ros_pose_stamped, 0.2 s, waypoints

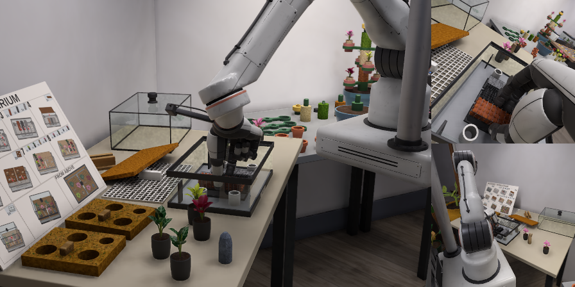R 242 456 58, 17 -7 -98, 53 -84 15, 31, tips 21 39 177, 34 91 178, 9 92 178, -14 61 80, -31 59 73. Base. Camera -673 1294 526, 71 -64 -30, -67 -75 0
pose: {position: {x: 0.2421, y: 0.4556, z: 0.0576}, orientation: {x: 0.955, y: 0.281, z: 0.075, w: 0.056}}
gripper: {position: 0.0312}
thumb: {thumb_x: 0.0214, thumb_y: 0.0386, thumb_z: 0.1768}
index: {index_x: 0.0339, index_y: 0.0906, index_z: 0.1782}
middle: {middle_x: 0.0092, middle_y: 0.0915, middle_z: 0.1781}
ring: {ring_x: -0.0142, ring_y: 0.0613, ring_z: 0.0797}
little: {little_x: -0.0311, little_y: 0.0592, little_z: 0.0726}
base: {forward: 0.0000, left: 0.0000, turn_left: 0.000}

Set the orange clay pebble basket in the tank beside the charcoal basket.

pose: {position: {x: 0.2422, y: 0.4548, z: 0.0516}, orientation: {x: 0.955, y: 0.281, z: 0.075, w: 0.056}}
gripper: {position: 0.0169}
thumb: {thumb_x: 0.0226, thumb_y: 0.0521, thumb_z: 0.1737}
index: {index_x: 0.0326, index_y: 0.0838, index_z: 0.1763}
middle: {middle_x: 0.0087, middle_y: 0.0850, middle_z: 0.1760}
ring: {ring_x: -0.0146, ring_y: 0.0610, ring_z: 0.0797}
little: {little_x: -0.0305, little_y: 0.0592, little_z: 0.0726}
base: {forward: 0.0003, left: -0.0004, turn_left: 0.000}
